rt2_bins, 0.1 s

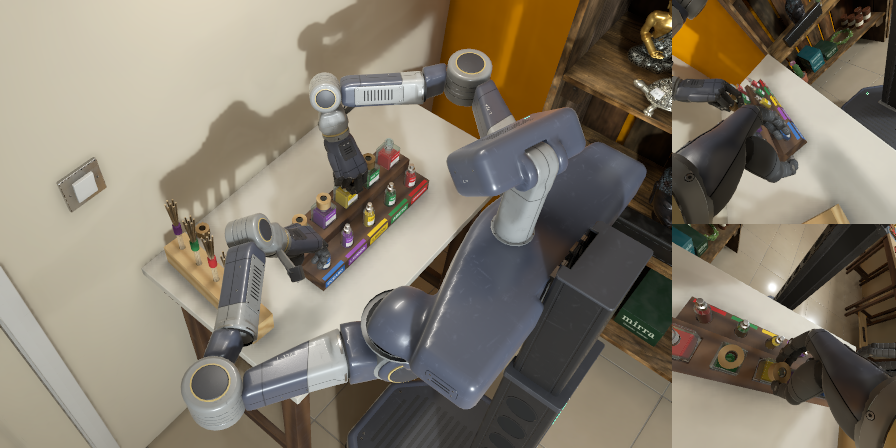R 478 -147 137, 22 -6 -97, -95 22 -23, 27, tips 15 24 124, 24 65 125, 6 66 125, -9 40 61, -21 40 55. L 384 100 143, 0 0 -100, 17 98 0, 41, tips 15 -19 124, 24 -75 125, 6 -75 125, -10 -41 66, -21 -39 60. Base. Camera -169 692 1382, 38 -47 -80, -77 -64 1

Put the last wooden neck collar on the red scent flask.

0 128 128 128 128 128 87 223 128 128 128 128 128 128 128 128 128 127 128 127 128 128 127 128 128 128 128 128 128 146 128 128 128 128 128 128 128 128 128 128 128 128 128 128 128 128 128 128
